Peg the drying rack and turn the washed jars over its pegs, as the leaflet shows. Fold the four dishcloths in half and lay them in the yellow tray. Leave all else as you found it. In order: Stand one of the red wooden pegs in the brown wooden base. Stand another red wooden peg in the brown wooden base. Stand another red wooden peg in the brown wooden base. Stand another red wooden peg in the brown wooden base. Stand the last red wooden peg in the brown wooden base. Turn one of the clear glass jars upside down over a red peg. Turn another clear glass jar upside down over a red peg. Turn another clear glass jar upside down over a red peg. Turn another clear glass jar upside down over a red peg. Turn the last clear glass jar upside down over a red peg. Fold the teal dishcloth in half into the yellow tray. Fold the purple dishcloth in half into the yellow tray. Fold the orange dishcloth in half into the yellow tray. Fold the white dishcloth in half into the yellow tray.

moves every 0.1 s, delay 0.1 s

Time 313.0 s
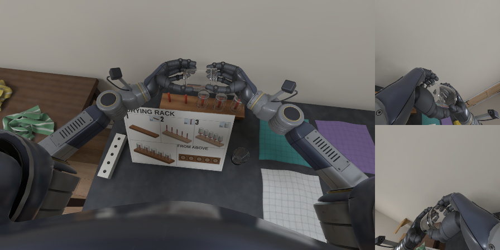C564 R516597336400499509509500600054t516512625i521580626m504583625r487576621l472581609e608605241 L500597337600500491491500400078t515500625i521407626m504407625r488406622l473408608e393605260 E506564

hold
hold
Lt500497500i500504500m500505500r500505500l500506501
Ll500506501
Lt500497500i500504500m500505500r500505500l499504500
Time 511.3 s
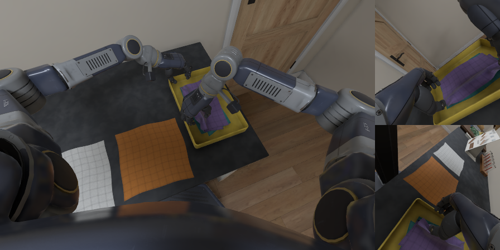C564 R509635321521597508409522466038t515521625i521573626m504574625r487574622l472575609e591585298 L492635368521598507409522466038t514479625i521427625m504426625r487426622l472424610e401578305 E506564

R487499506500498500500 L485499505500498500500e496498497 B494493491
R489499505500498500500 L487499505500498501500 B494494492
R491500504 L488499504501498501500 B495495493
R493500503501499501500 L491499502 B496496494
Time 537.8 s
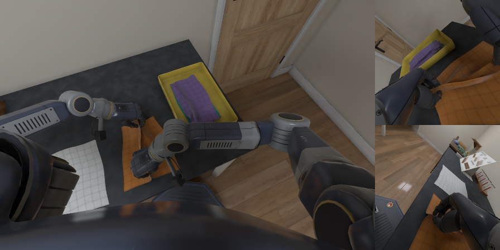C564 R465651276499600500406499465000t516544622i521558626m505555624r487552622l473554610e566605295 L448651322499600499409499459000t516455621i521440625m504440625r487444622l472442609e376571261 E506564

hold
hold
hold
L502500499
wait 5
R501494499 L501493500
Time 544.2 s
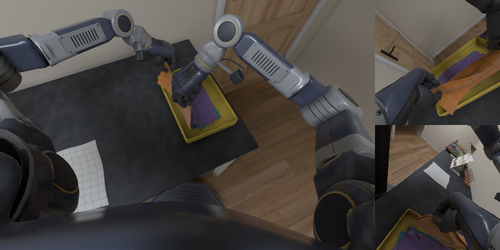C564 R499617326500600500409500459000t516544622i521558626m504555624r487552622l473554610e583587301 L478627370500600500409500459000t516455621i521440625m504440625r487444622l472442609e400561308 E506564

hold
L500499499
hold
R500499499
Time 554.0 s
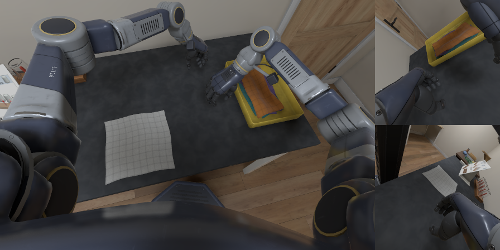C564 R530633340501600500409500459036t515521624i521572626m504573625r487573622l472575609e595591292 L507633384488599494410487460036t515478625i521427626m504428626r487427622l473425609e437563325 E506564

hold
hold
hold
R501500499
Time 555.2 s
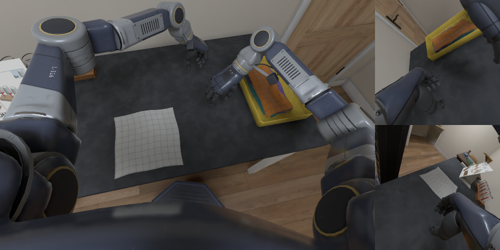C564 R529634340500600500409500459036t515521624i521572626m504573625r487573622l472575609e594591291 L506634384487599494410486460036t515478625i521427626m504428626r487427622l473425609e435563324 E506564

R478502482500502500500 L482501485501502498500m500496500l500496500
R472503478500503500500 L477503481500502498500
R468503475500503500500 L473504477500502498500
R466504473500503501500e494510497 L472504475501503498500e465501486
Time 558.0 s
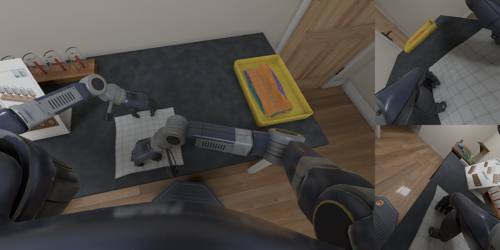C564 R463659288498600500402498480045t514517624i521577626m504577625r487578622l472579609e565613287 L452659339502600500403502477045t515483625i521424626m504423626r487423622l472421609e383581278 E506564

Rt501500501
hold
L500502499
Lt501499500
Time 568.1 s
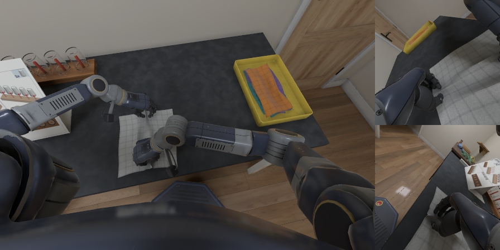C564 R462659288498600500402498480016t515533623i521564625m504564625r487559622l472561609e565613287 L453660338502600501402502478017t515465622i521437624m504428625r487436621l472434610e383582278 E506564

Lt500504501i500498501
hold
Lt500503501
hold
Ri500501501r500501500l500501500 L498502499t500498500i500501500m500504500
R501499500500500499500t500497501m500501500r500503500l500504500 L498501499499500502500t500494498i500502499m500505499
Rt500496501r500505500l500506500 L497501498t501488496i500506498m500507499
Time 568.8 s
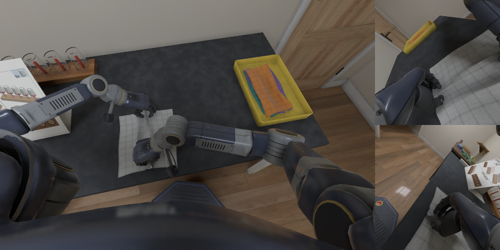C564 R462659288498600500402498480016t515533623i521564625m504564625r487560622l472561609e565613287 L453660338502600501402502478020t516467623i521437625m504427625r487437621l472435610e383582278 E506564

Rt500499501i500499500m500499500r500503500l501503500 L497501498t501487496i500507498m500508499
Ri500498500
Rt500501500i500497500r500498500l500498500 L498501498t501495498i500503499m500506499r500501500l500501500
Rt500506499i500496499m500499500r500494500l500494500 L498500499t500495498i500504499m500505499r500503500l500502500
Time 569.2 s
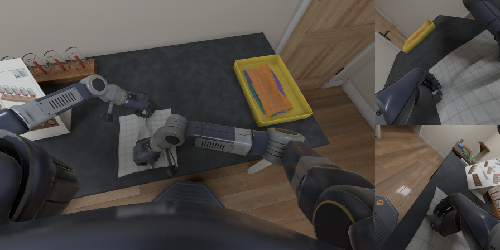C564 R463659288499600500402499480017t515531625i521563626m504563625r487563622l473565609e565613287 L452660338501600500402501478004t516456620i521441623m504433624r487437621l472435610e383582278 E506564

R501500499t501513496i500493498m500497499r500494500l500494500 L498500499l500502500
Rt501519494i499491497m500495498 Lt500495498i499505499l500502500
R501499499t499496501i500502501m500499500r500501500l500500499 Lt500494498r500501500
Rt499491503i500504501m500502501r501500500 Lm500504499
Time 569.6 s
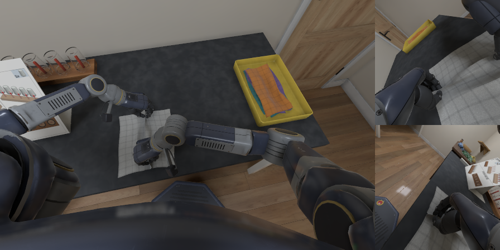C564 R463659288499600500402499480001t516542621i521557624m504559624r487557622l473559609e565613287 L452660338500600500402500478003t516456620i521442624m504435624r487440621l472437610e383582277 E506564

Rt500500501i500498499m500500501r500498500l500498500 Li500506498r500501500l500501500
Rt502513496i500492498m500497499r500497500 L500500499t501493497m500504499r500501500
Rt500499500i500502500m500499500r500500499l500499501 Ll500501500
Rt500499501i500503501r500499500l500499500 Lr500501500
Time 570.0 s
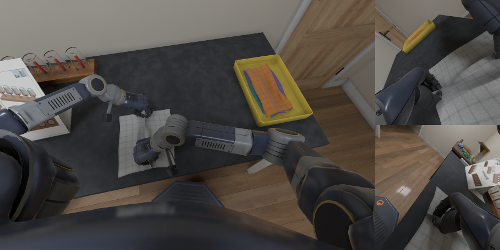C564 R463659288499600500402499480001t516541623i521556624m504559624r487556622l472558609e565613287 L451660338500600500402500478002t516456620i521442624m504436624r487441621l472439610e383581277 E506564

Rt500506498i500498499m500499499
Rt502515495i500493498m500496499 Lm500504499
Rt499497501i500502501m500501501r500499500
Rt499494502i500503501m500498501r500494500l500495500 Li500507498
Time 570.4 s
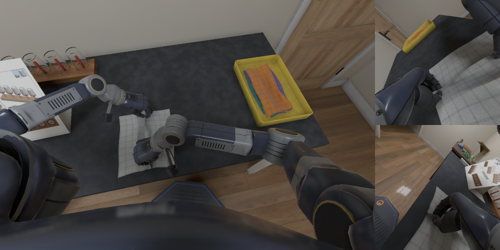C564 R463659288499600500402499480000t516543622i521558624m504557624r487555622l472557609e565613287 L451660338500600500402500478002t516456620i521442624m504436624r487441621l472439610e383581277 E506564

Rm500496501 Ll500501500
Rt500497501r500494500l500495500
Rm500495500r500496499l501495500 Lt500492497
Rm500494500
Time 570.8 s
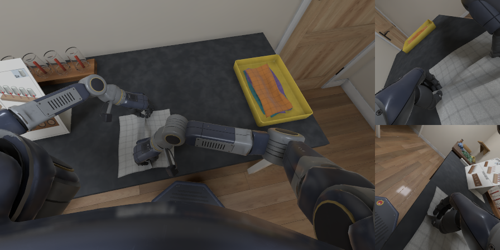C564 R463659288499600500402499480005t515537624i521560625m504554626r487549622l472552609e565613287 L451660338500600500402500478002t517456620i521442624m504436624r487441621l472440610e383581277 E506564

Rm500494500 Lr500501500
Rt500501500m500497500r500501500l500501500 Lm500504499
Rt501510497i500495499m500498498r500503500l500503500
Rt502518494i499491498m500496497r500502500
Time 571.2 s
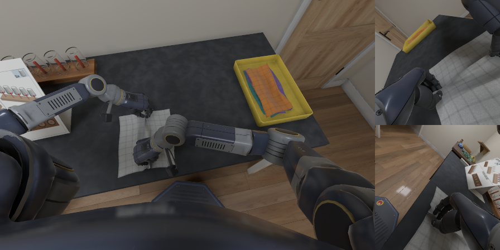C564 R463659288499600500402499480003t515537625i521560625m504550626r487548621l473549609e565613287 L451660338500600500402500478002t517456621i521442624m504437624r487442621l472440610e383581277 E506564

Rt502521492i499490497m500495497
Li499507498m501502500
Ri500492497m501493497l500499500 Lt501491497l500501500
Rt502518493r500499500 Li499508498
Lm500502500r500501500
Lt501490496i500509497r500502500l501501500
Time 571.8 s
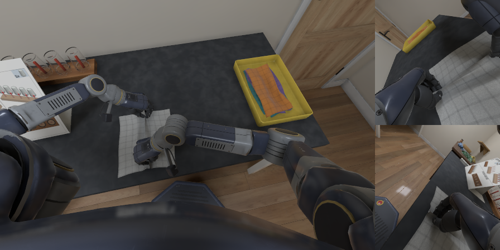C564 R463659288499600500402499480000t515541624i521556625m504551626r487549621l473551609e565613287 L451660338500600500402500478000t516456621i521442625m505440624r487442621l472441610e383581277 E506564

Lm500503499
Lt501489496l500501500
Rt502518492
hold
R501498499 L501499499l500501500
R501497499 L501498499i499510497
R501496499 L501496499m500503499
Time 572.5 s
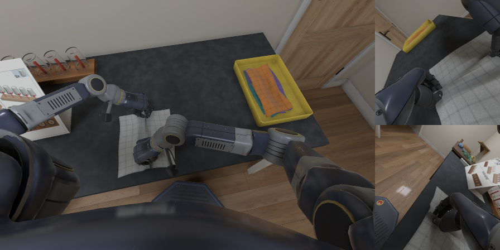C564 R463659288499600500402499480000t515542624i521556625m504552626r487548621l473551609e565613287 L451659338500600500402500478000t517456622i521442625m504440624r488444621l472442610e383581277 E506564

R501495499 L501495499r500501500
R501495499 L501494499t501488495
R501494499 L501494499m500503499
R500493499 L501493499l500501500
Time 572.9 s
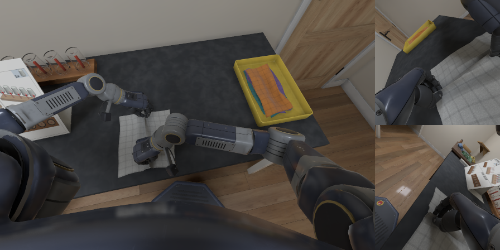C564 R463657288499600500402499480000t516542623i521556625m504551626r487548621l473551609e565613288 L451658338500600500402500478000t516456622i521442625m504440624r488445621l472443610e382580277 E506564

R500492499 L501491499
R501491499 L501491499i500511496
R501491499 L501492499
L501495499
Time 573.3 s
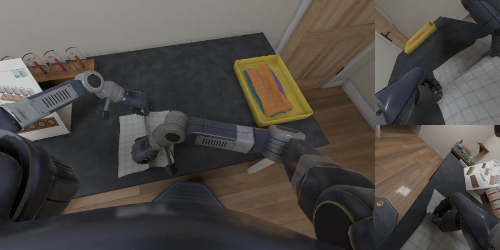C564 R463654288499600500402499480000t516542623i521556625m504551626r487548621l473551609e565612289 L451655338500600500402500478000t516456622i521442625m504441624r488445621l472444610e382579277 E506564

Lr500501500
Lm500504499
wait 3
R502500499 L502499500
hold
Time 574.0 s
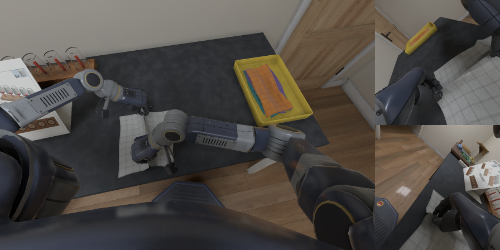C564 R463652288499600500402499480000t516542623i521556625m504551626r487548621l473551609e565611289 L451653338500600500402500478000t517456622i522442625m504441625r488446621l472444610e382578277 E506564

hold
L501500499
hold
hold
R501497499 L501495499e499494502
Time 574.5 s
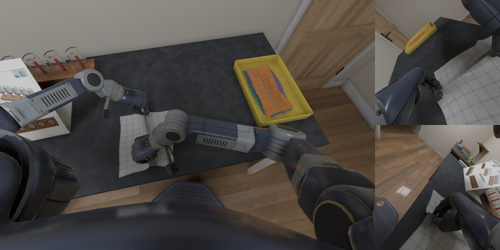C564 R463653288499600500402499480000t516542623i521556625m504551626r487548621l473551609e565612289 L452654338500600500402500478000t517456622i522442625m504441625r488446621l472444610e382578277 E506564

R501494499 L501491499
R501490499 L501488499
R501487499 L500486499
R501484499 L500484499
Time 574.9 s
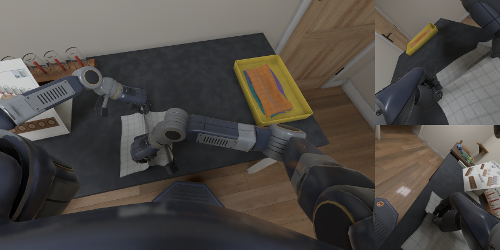C564 R463650288499600500402499480000t516542623i521556625m504551626r487548621l473551609e565611290 L452651338500600500402500478000t517456622i522442625m504441625r488446621l472444610e381576277 E506564

R501482499 L501482499
R501480498 L501480499
R500478499 L501479499e496486500
R500477499 L501477499
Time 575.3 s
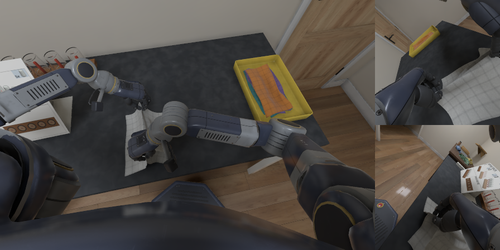C564 R463641288499600500402499480000t516542623i521556625m504551626r487548621l473551609e564609292 L452642338500600500402500478000t517456622i522442625m504441625r488446621l472444610e380572277 E506564

R501477499500499500500e496488513 L500476499
R501476498 L500476499
R501475499 L501475499
R501475499 L501475499e498486500
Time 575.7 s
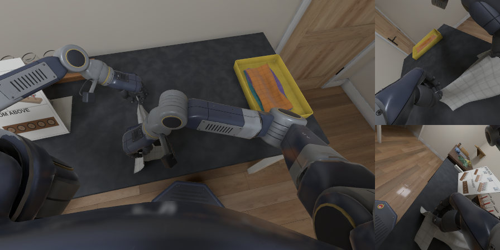C564 R463631288499600500402499479000t516542623i521556625m504551626r487548621l473551609e563604297 L452631338500600500402500478000t517456622i522442625m504441625r488446621l472444610e378566276 E506564

R500476499 L501476499e499486501
R500478499 L501478499e499489500
R501480499 L501480499e499489500
R501482499 L501482499
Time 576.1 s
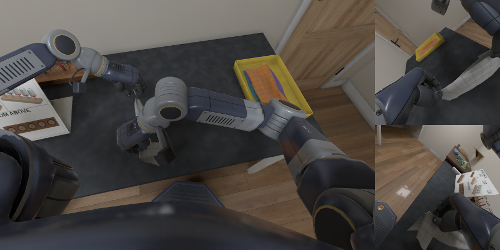C564 R463621288499600500402499479000t516542623i521556625m504551626r487548621l473551609e560599301 L452621338500600500402500478000t517456622i522442625m504441625r488446621l472444610e378560276 E506564

R501484499 L501484499
R501487499 L501487499
R501490498 L501490499
R501493499 L501493499
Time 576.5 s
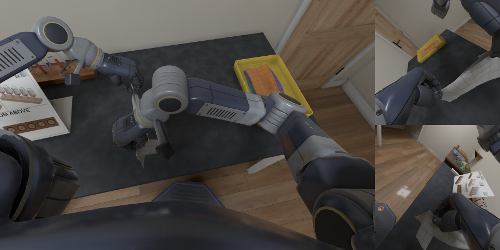C564 R463614288499600500402499479000t516542623i521556625m504551626r487548621l473551609e559596304 L452615338500600500402500478000t517456622i522442625m504441625r488446621l472444610e377557276 E506564

R501495499500499499500 L501495499
L501497499
hold
hold
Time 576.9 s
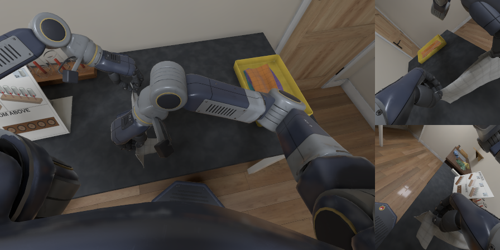C564 R463613288500600500402500478000t516542623i521556625m504551626r487548621l473551609e558594305 L452613338500600500402500478000t517456622i522442625m504441625r488446621l472444610e377556276 E506564

R501499499 L501499499
hold
hold
hold
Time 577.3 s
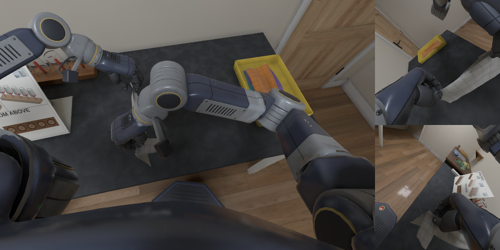C564 R463613288500600500402500478000t516542623i521556625m504551626r487548621l473551609e558594305 L452613338500600500402500478000t517456622i522442625m504441625r488446621l472444610e377556276 E506564

hold
hold
hold
hold
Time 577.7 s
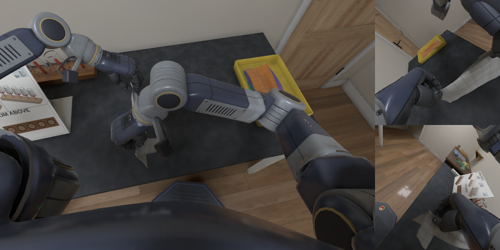C564 R463613288500600500402500478000t516542623i521556625m504551626r487548621l473551609e558594305 L452613338500600500402500478000t517456622i522442625m504441625r488446621l472444610e377556276 E506564

hold
hold
hold
hold
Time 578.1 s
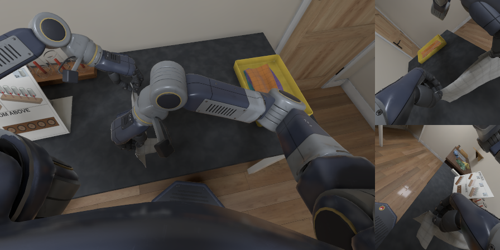C564 R463613288500600500402500478000t516542623i521556625m504551626r487548621l473551609e558594305 L452613338500600500402500478000t517456622i522442625m504441625r488446621l472444610e377556276 E506564

hold
hold
hold
hold
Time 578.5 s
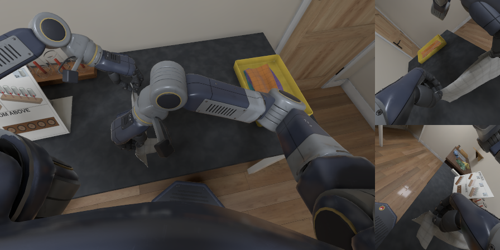C564 R463613288500600500402500478000t516542623i521556625m504551626r487548621l473551609e558594305 L452613338500600500402500478000t517456622i522442625m504441625r488446621l472444610e377556276 E506564

hold
hold
hold
hold
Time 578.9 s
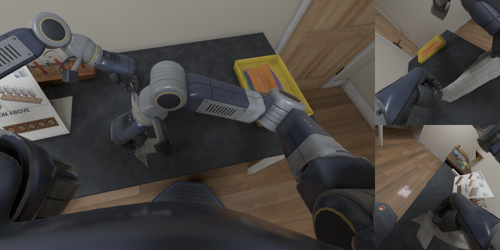C564 R463613288500600500402500478000t516542623i521556625m504551626r487548621l473551609e558594305 L452613338500600500402500478000t517456622i522442625m504441625r488446621l472444610e377556276 E506564

hold
hold
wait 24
B503496498
B509487493
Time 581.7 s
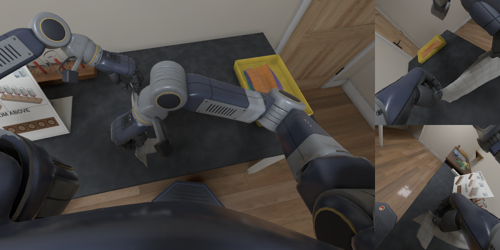C564 R463613288500600500402500478000t516542623i521556625m504551626r487548621l473551609e558594305 L452613338500600500402500478000t516456622i522442625m504441625r488446621l472444610e377556276 E506564

B516476486
B523466481
B529459477
R503500500500500501500 B532453474
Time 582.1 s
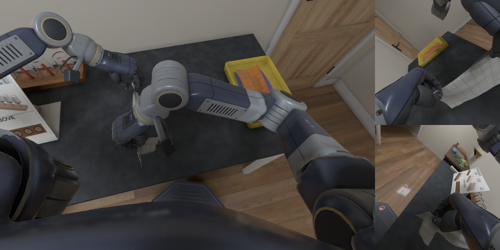C564 R465613289500600500402500478000t516542623i521556625m504551626r487548621l473551609e560594306 L453613338501600500402501478000t516456622i522442625m504441625r488446621l472444610e379556277 E506564

B533450471
B534449471
B533451473
B530455475
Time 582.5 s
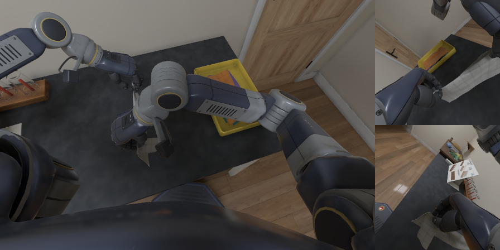C564 R463613288499600500402499478000t516542623i521556625m504551626r487548621l473551609e558594304 L452613338500600500402500478000t516456622i522442625m504441625r488446621l472444610e377556275 E506564

B526462478
B521470482
B514480488
B506490495
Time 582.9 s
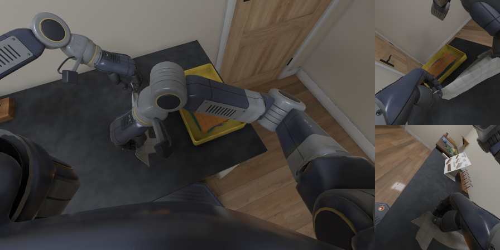C564 R463613288499600500402499478000t516542623i521556625m504551626r487548621l473551609e556594304 L451613337500600500402500478000t516456622i522442625m504441625r488446621l472444610e376556274 E506564

hold
hold
hold
hold
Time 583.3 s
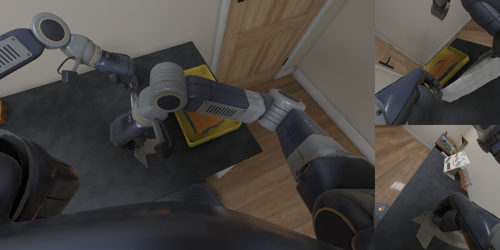C564 R463613288499600500402500478000t516542623i521556625m504551626r487548621l473551609e558594305 L452613337500600500402500478000t516456622i522442625m504441625r488446621l472444610e377556275 E506564

hold
hold
hold
hold
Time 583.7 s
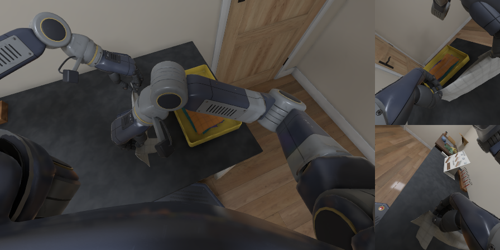C564 R463613288499600500402499478000t516542623i521556625m504551626r487548621l473551609e557594305 L452613338500600500402500478000t516456622i522442625m504441625r488446621l472444610e377556276 E506564

hold
hold
hold
hold
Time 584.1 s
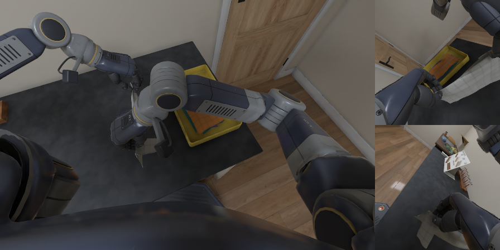C564 R463613288500600500402500478000t516542623i521556625m504551626r487548621l473551609e558594305 L452613338500600500402500478000t516456622i522442625m504441625r488446621l472444610e377556276 E506564

hold
hold
hold
hold
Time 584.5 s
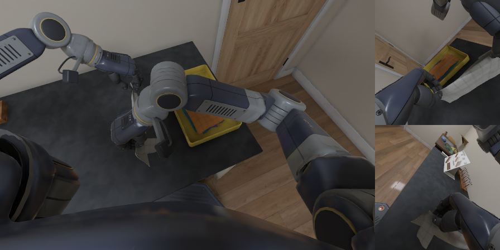C564 R463613288499600500402500478000t516542623i521556625m504551626r487548621l473551609e558594305 L452613338500600500402500478000t516456622i522442625m504441625r488446621l472444610e377556276 E506564

hold
hold
hold
hold
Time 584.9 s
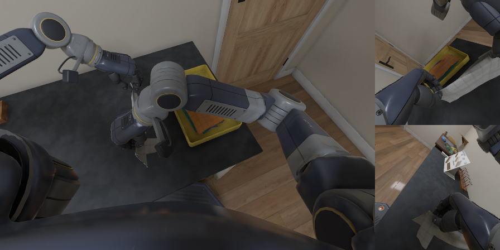C564 R463613288499600500402500478000t516542623i521556625m504551626r487548621l473551609e558594305 L452613338500600500402500478000t516456622i522442625m504441625r488446621l472444610e377556276 E506564

hold
hold
hold
hold
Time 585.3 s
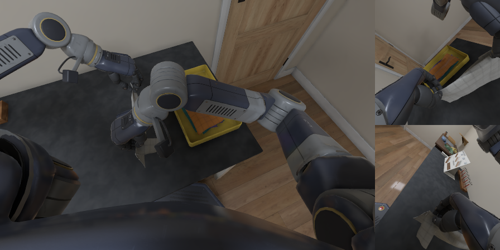C564 R463613288499600500402500478000t516542623i521556625m504551626r487548621l473551609e558594305 L452613338500600500402500478000t516456622i522442625m504441625r488446621l472444610e377556276 E506564

hold
hold
hold
hold
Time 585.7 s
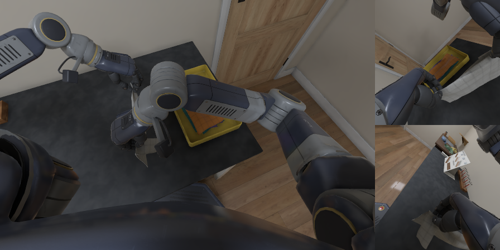C564 R463613288499600500402500478000t516542623i521556625m504551626r487548621l473551609e558594305 L452613338500600500402500478000t516456622i522442625m504441625r488446621l472444610e377556276 E506564

hold
hold
hold
hold
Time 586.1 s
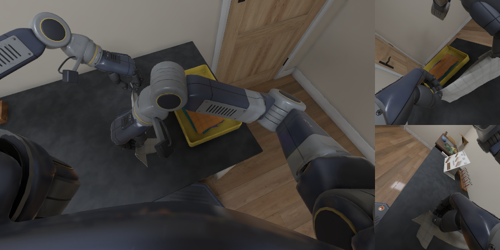C564 R463613288499600500402500478000t516542623i521556625m504551626r487548621l473551609e558594305 L452613338500600500402500478000t516456622i522442625m504441625r488446621l472444610e377556276 E506564

R505499502 L504499502
R509499505500499500500 L508500505500499500500
R514499509500498500500 L512500508500497500500
R518500512500497500500 L514500511500497500500
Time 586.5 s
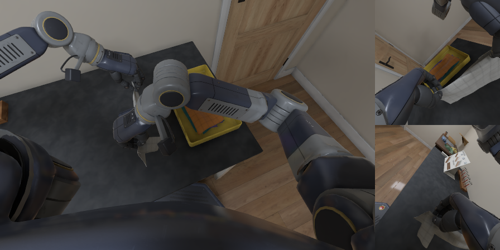C564 R465613289499600500403500477000t516542623i521556625m504551626r487548621l473551609e559594305 L453613339500600500403500478000t516456622i522442625m504441625r488446621l472444610e378556278 E506564

R521500514500496500500 L516500513500497500500
R522499516500496500500 L518500514501496500500
R523499516500497499500 L518500515501496500500e512495521
R523499516500497499500 L518500515500497500500
